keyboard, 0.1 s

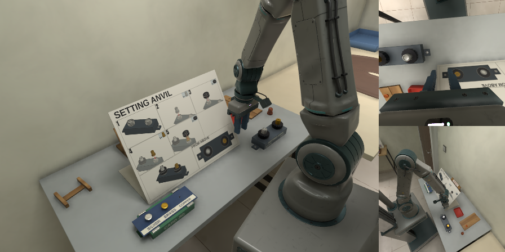R 172 552 741, 0 100 -1, -75 -1 -66, 28. Base. Camera 647, -1 59 81, 100 2 0

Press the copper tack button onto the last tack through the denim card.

> d10 r2 w22
